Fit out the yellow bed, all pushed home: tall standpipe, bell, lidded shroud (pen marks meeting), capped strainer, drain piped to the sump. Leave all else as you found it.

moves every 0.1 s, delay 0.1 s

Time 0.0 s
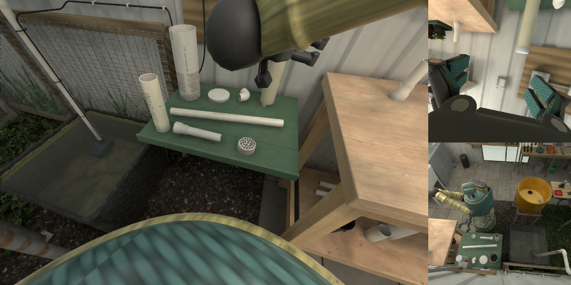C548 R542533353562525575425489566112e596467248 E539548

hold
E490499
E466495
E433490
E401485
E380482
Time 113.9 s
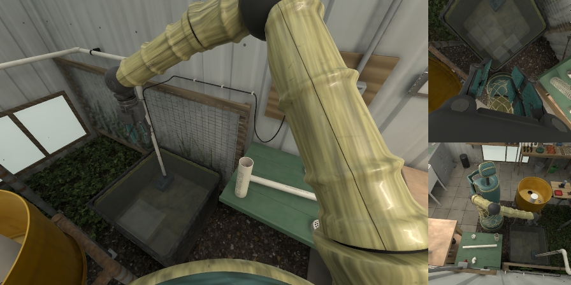C541 R423612382500600499600500506044e521504342 E491541

B500500420
B500500424
B500500426
B500500429
B500500434
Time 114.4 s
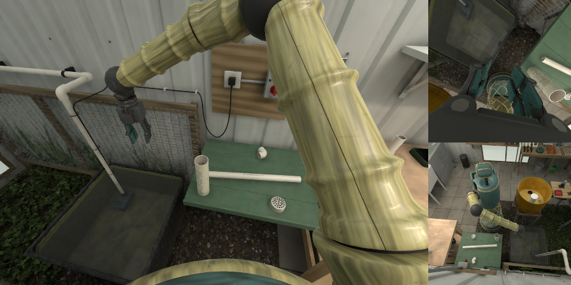C541 R423612382500600499600500506044e525504341 E491541

B500500439
B500500444
B500500451
R499500499 B500500457
B500500464
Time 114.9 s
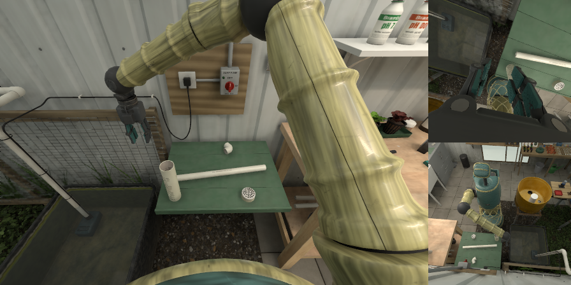C541 R423611382500600499600500506044e525504342 E491541

B500500471
R499500500 B500500478
R499500500 B500500485
R498500499
B494500499
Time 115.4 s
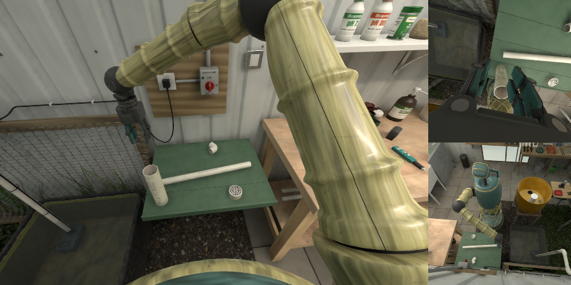C541 R423612382500600499600500506044e524504342 E491541

B480500500
B465500500
B458500500
B461500500
B472500500
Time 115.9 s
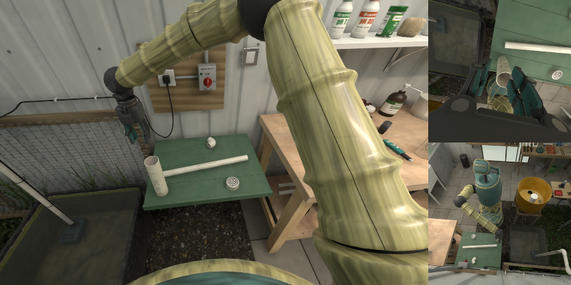C541 R422611382500600500600500506044e524504345 E491541

B487500500
hold
hold
hold
hold
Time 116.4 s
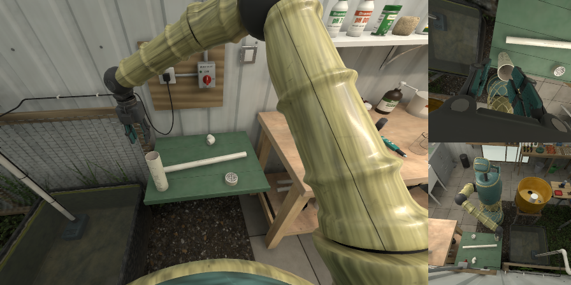C541 R423612382500600499600500506044e524504341 E491541

hold
R500500500500500500540
R502500497502498501540
R505499494506497502540
R509500491511494504532
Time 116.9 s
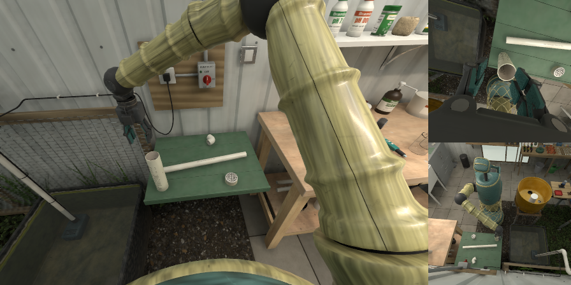C541 R423612381499600502600501508070e525503341 E491541

R512500487515491506500
R514499484518490506500e509462469
R515498484519489507500e501458460
R515499484519488507500
R514501485518489506500
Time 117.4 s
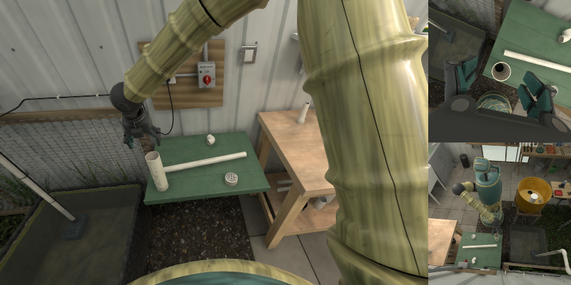C541 R430611374485594531596507527090e529486327 E491541

R511502488514492505500
R507502491509495503500
R505502494507496502500e468486461
R506504495506496502500e474491470
R507504494506496502500
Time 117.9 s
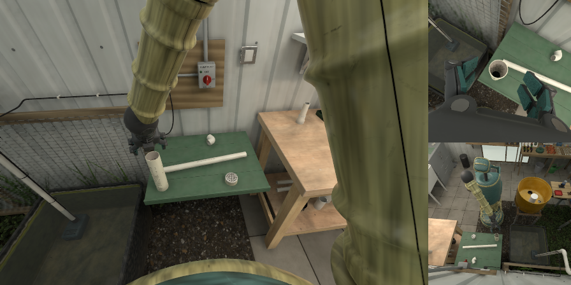C541 R435613368473584548591507540090e514470301 E491541

R507506493508496502500e518504517
R508510492510494504500e538514543
R509514491512492505500
R509518490513492505500
R509530488514492505500
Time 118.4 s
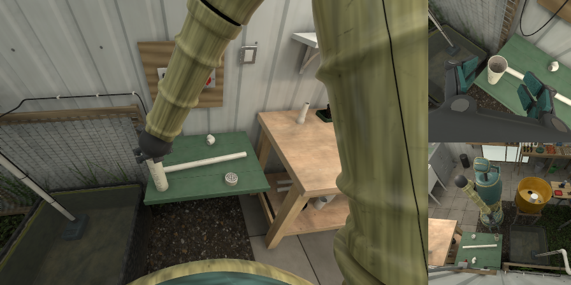C541 R440618364462572558586504551090e525475313 E491541

R508542487513492505500
R506551490510494505500e500560556
R505555494507496503500e490561548
R502556496e483557537
R500554498
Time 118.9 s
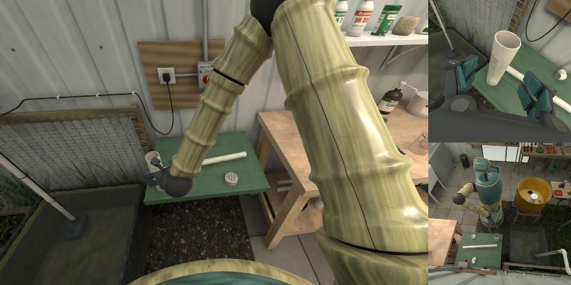C541 R443643359451558565580500560090e529502341 E491541

R500549499
R501541500500500500500
R501528499
R500517499
hold
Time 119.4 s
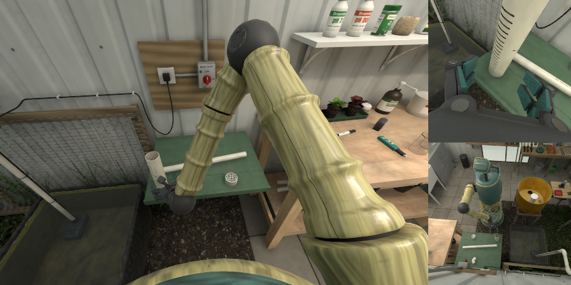C541 R444665358450558565580500561090e521525353 E491541

R500501500
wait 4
R500499500
hold
hold
R497502504
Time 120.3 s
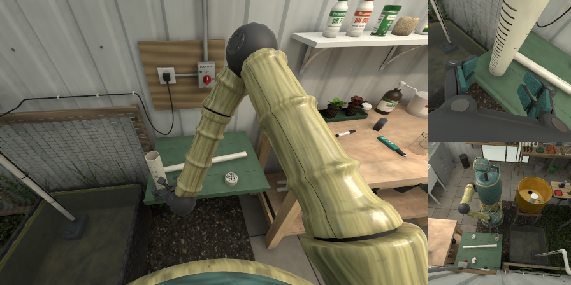C541 R444666359451558565580500560090e520527353 E491541

R494504510
R489508516
R485510520
R484510522501499500500e496513504
R485509521
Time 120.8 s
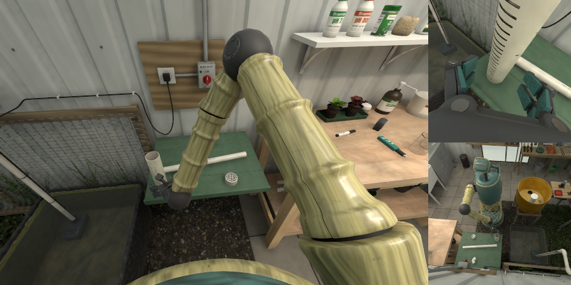C541 R438669366450557565580500561090e518529354 E491541

R486506519500500500500
R486503517
R488501514
R492500511
R496500506
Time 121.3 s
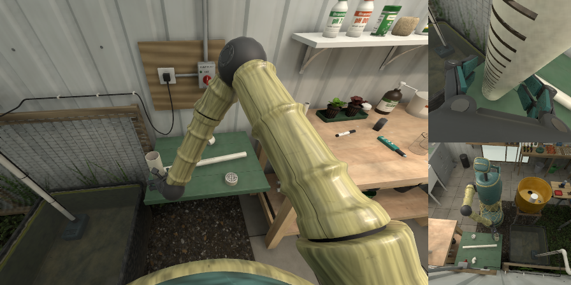C541 R431672376450557565579500561090e516533355 E491541

hold
hold
R500499500500500500460
hold
hold
hold
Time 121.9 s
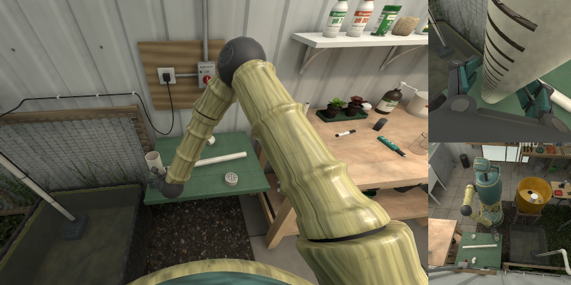C541 R430672377450557565579500561075e515533355 E491541

hold
hold
hold
R500500500500500500490
hold
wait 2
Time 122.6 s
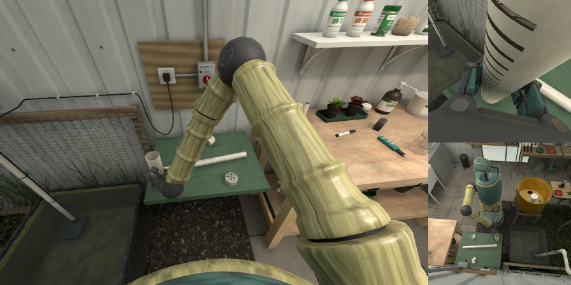C541 R430672377450557565579500561057e515533355 E491541

hold
R500494500
R500485500
R500471499
R500459499e512465488
R500450499e514458483
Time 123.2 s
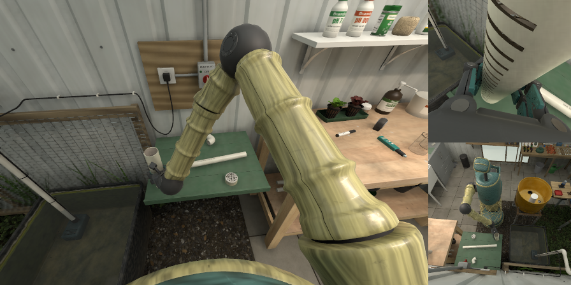C541 R430663377450557565579500561057e517527352 E491541

R499445499
R498443498501499501500
R497442498
R497442498501498500500
R497442497501497500500e517456468
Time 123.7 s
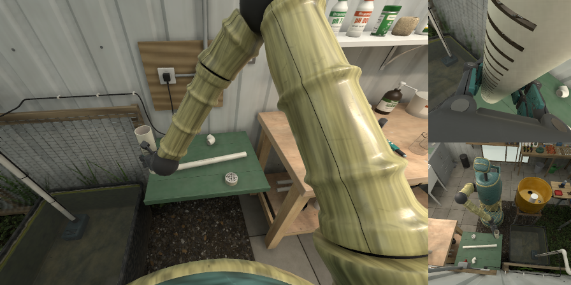C541 R430633376449556565579500562057e524502340 E491541

R496442497501498501500e519460468
R496443497501498501500
R496448496501497501500
R496454496501497501500
R497468498
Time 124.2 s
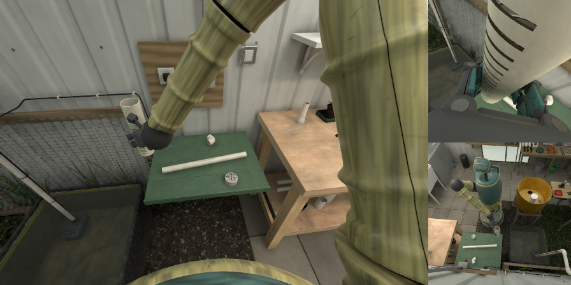C541 R428603374445554563575500566057e533480321 E491541

R498481499501499500500
R499491500
hold
hold
hold
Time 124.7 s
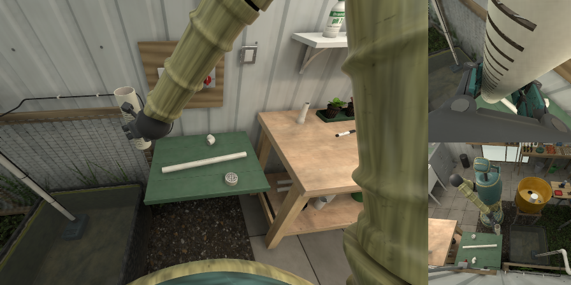C541 R427595374444554563574499567057e535473314 E491541

hold
B500500503
B500500509
B500500516
B500500523
